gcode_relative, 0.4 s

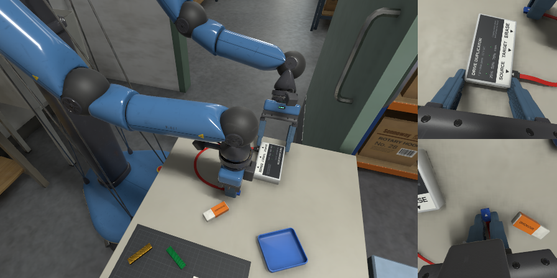R 605 -102 13, -1 0 -100, 18 -98 0, 13. L 651 83 21, 11 -60 -79, -98 -18 0, 70. Base. Camera 715 -402 546, -34 59 -74, 88 47 -2

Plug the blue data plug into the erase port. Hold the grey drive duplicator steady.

T1 G91 G1 X-3.8 Y23.0 Z12.9 A-0.2 B-0.1 C0.0 S0.0
T2 G91 G1 X0.0 Y0.0 Z0.0 A0.0 B0.0 C0.0 S60.0
